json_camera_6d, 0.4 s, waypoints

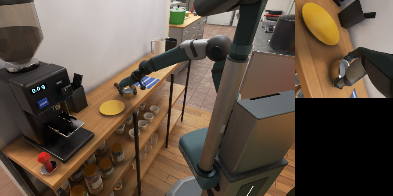R -117 -32 1048, 2 57 82, -99 -7 7, 68, tips 15 3 125, 21 86 126, 4 87 125. Camera 554, 0 -83 -56
{"arm": {"position": [-0.117, -0.032, 1.048], "rotation": [-0.099, 0.817, -0.567, -0.995, -0.071, 0.071], "gripper": 0.068, "thumb": [0.015, 0.003, 0.125], "index": [0.021, 0.086, 0.126], "middle": [0.004, 0.087, 0.125]}}

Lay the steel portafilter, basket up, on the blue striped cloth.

{"arm": {"position": [-0.117, -0.036, 1.046], "rotation": [-0.099, 0.817, -0.568, -0.995, -0.071, 0.071], "gripper": 0.047, "thumb": [0.017, 0.044, 0.119], "index": [0.020, 0.062, 0.123], "middle": [0.004, 0.073, 0.123]}}
